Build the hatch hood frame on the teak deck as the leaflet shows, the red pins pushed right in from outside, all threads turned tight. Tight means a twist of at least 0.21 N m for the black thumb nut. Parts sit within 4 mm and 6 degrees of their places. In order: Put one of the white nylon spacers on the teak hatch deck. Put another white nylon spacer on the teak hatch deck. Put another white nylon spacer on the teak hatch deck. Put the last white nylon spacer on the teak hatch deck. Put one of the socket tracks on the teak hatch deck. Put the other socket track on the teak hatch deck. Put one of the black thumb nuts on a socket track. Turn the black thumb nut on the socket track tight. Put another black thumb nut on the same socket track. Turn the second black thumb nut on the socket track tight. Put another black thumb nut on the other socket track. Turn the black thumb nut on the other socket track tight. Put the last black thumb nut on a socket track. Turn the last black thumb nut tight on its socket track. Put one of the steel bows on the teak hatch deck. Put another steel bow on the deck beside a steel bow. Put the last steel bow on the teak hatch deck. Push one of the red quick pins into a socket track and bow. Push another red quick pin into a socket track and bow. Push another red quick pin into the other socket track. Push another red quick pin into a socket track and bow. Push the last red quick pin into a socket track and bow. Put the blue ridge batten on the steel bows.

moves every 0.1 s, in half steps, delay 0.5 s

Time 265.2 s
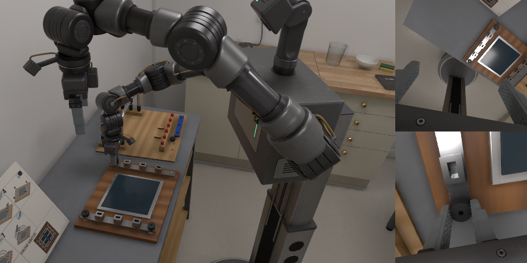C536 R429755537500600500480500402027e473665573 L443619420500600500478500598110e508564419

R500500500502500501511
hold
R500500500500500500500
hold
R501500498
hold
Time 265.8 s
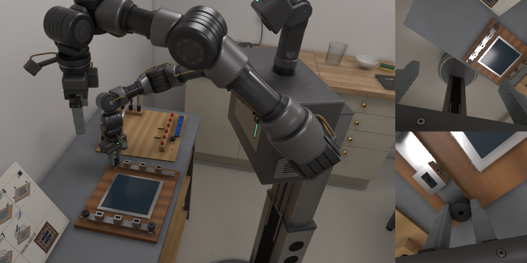C536 R429755537500600500443500418027e474667572 L443619420500600500478500598110e508564419

R501500498500474500500
R500498500500428500500
R500498500500396500500e491478505
R500498500500386500500
R500500500500386500500
R500500500500386500500
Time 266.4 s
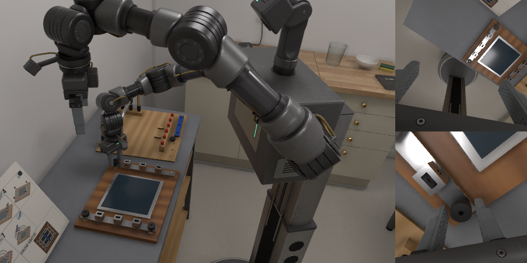C536 R429755537500600500445500416038e474667572 L443619420500600500478500598110e508564419

R502498501500384500500
R502498501500384500500e492474504
R500500500500386500500
R498500499500384500500
R501500498500386500500
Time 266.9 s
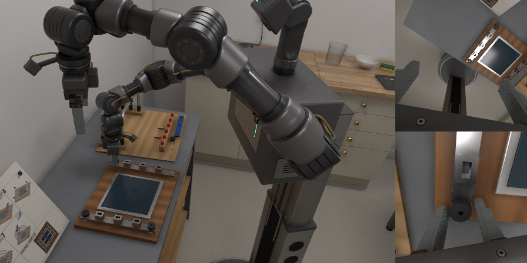C536 R429755537500600500527500404038e472663573 L443619420500600500478500598110e508564419

R501498498500386500500
R500498500500384500500
R500500500500384500500e488474493
R500500500500384500500
R500498500500386500500
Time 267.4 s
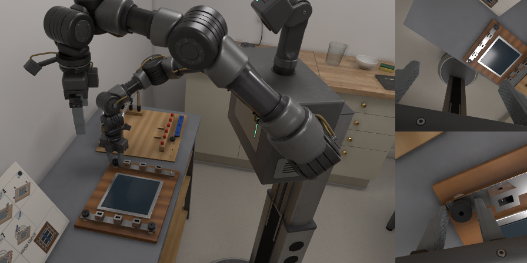C536 R429755537500600500599500488038e469657573 L443619420500600500478500598110e508564419

R501498498500386500500
R501500498500384500500
R500500500500384500500
R500500500500384500500e487472484
R500498500500386500500
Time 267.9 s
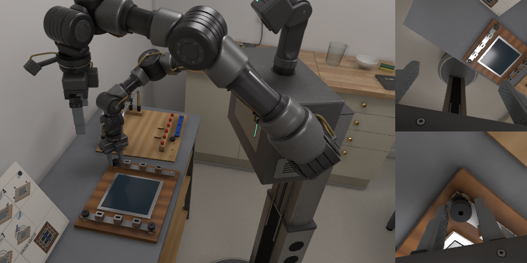C536 R429755537500600500558500581038e466651571 L443619420500600500478500598110e508564419

R500498500500384500500
R501500498500410500500
R500500500500454500500
hold
hold
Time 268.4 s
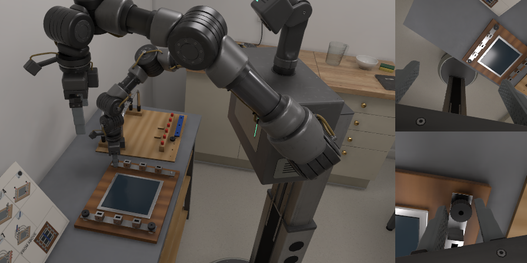C536 R430755537500600500467500594038e464646569 L443619421500600500478500598110e508564419

hold
R501500498500502500463
hold
hold
hold
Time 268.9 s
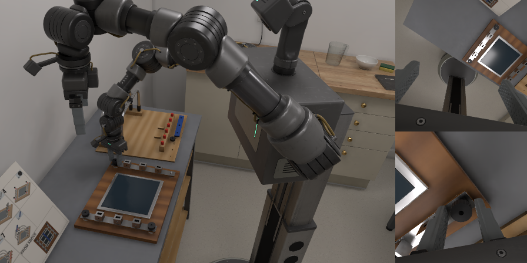C536 R429755537500600500417500556038e462642567 L443619420500600500478500598110e508564419

hold
hold
R502498501500526500500
R502498501500570500500
R502498501500604500500
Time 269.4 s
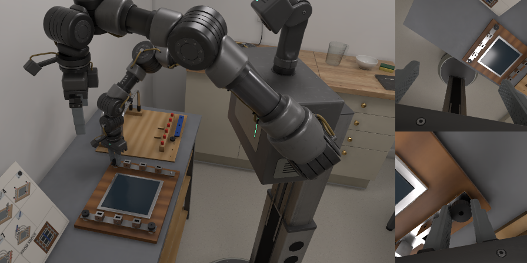C536 R429755537500600500418500557027e462642567 L443619420500600500478500598110e508564419

R501498498500616500500
R501498498500616500500
R501498498499614502500
R501498498499616502500e510518513
R501498498499616502500
R501498498500616500500
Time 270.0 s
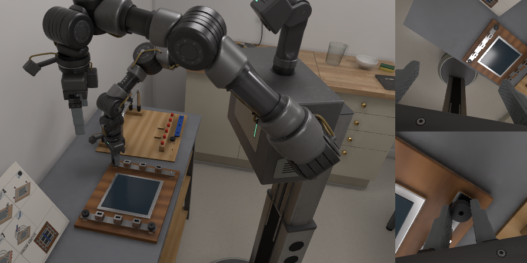C536 R429755537500600500460500592026e464646569 L443619420500600500478500598110e508564419

R501498498500616500500
R500498500499616502500
R500498500499614502500
R500498500500616500500e509516505
R500498500499616502500
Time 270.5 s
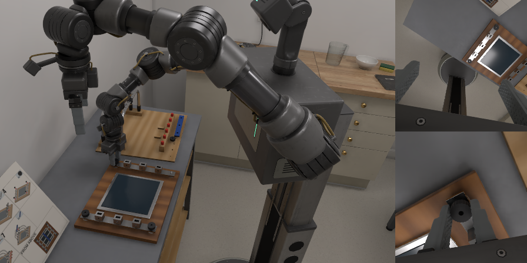C536 R429755537500600500553500585026e466651572 L443619420500600500478500598110e508564419

R500498500499616502500
R500498500500614500500
R500498500500616500500
R500498500500616500500e508518499
R500498500500616500500
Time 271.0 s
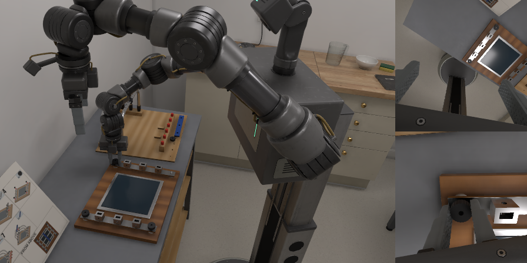C536 R429755537500600500600500494026e469657573 L443619420500600500478500598110e508564419

R500498500500616500500
R500498500500616500500e509512502
R500500500500616500500
R500500500500590500500
R500498500500544500500
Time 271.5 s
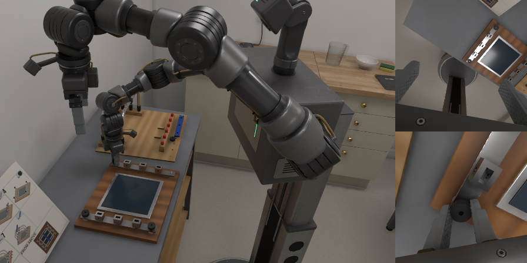C536 R429755537500600500532500405026e472664573 L443619420500600500478500598110e508564419

hold
hold
hold
R500498500499500502511
hold
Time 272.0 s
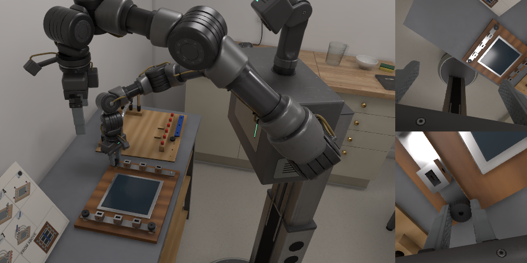C536 R429755537501600500443501418026e473667572 L443619420500600500478500598110e508564419

hold
hold
R503502500500474500500
R501502498500428500500
R500500500500396500500
R500498500500386500500
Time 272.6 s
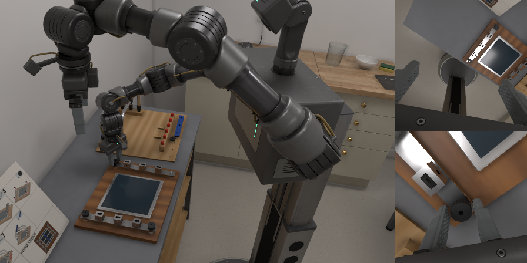C536 R429755537500600500442500419037e474667573 L443619420500600500478500598110e508564419

R500498500500386500500
R500498500500384500500e490476502
R500500500500384500500
R500500500500384500500
R501500498500386500500
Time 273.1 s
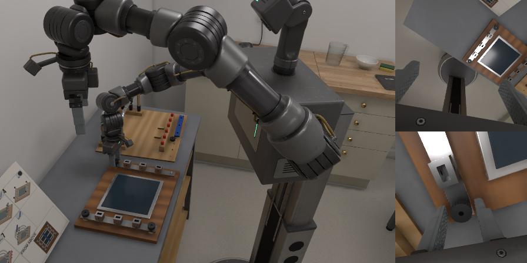C536 R430755537500600500483500401037e473666573 L443619420500600500478500598110e508564419

R500498500500384500500
R502498501500384500500e490474500
R500498500500384500500
R500500500500384500500
R501500498500386500500
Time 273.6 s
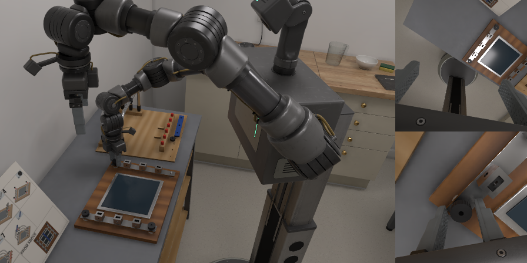C536 R429755537500600500584500446037e470659573 L443619420500600500478500598110e508564419

R501500498500384500500
R500498500500384500500e488474493
R502500501500384500500
R500498500500384500500
R501500498500386500500
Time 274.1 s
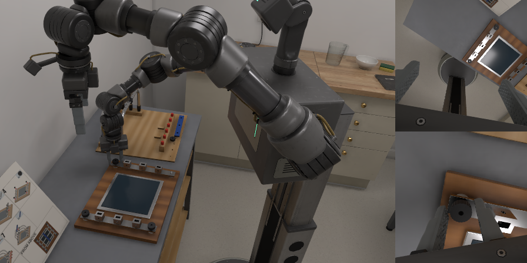C536 R429755537500600500592500539037e468655572 L443619420500600500478500598110e508564419

R498498499500386500500
R500500500500386500500e489472485
R500498500500384500500
R500500500500410500500
R500500500498458499500
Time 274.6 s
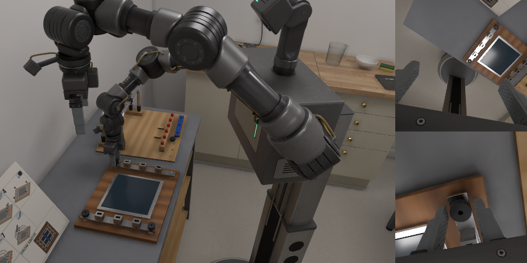C536 R430755537500600500509500600037e465649570 L443619420500600500478500598110e508564419

hold
R502500501500500500500
hold
hold
R501498498500500500463
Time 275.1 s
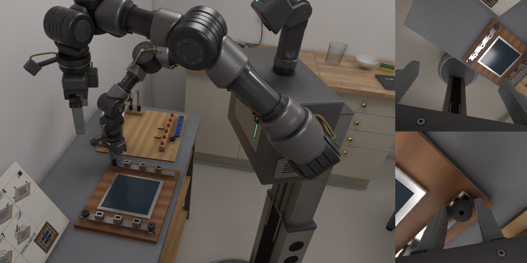C536 R429755537500600500419500559037e462642567 L443619420500600500478500598110e508564419

hold
R500500500
hold
hold
hold
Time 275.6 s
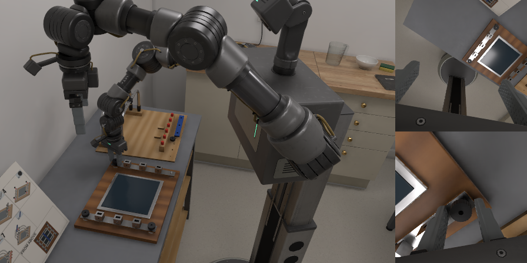C536 R430755537500600500419500558037e463642567 L443619420500600500478500598110e508564419

R500500500500524500500
R500500500500568500500
R500500500500600500500
R500500500500610500500
R500500500500612500500
R500500500500610500500
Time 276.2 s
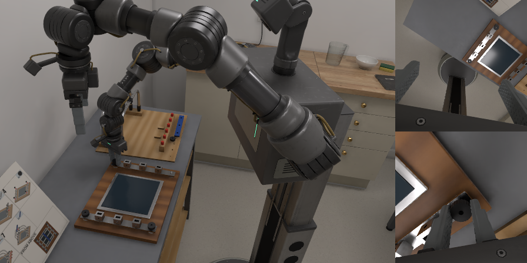C536 R429755537500600500420500560026e463642567 L443619420500600500478500598110e508564419

R500500500500610500500e508518506
R500500500500612500500
R500500500500610500500
R500500500500610500500
R500500500500612500500
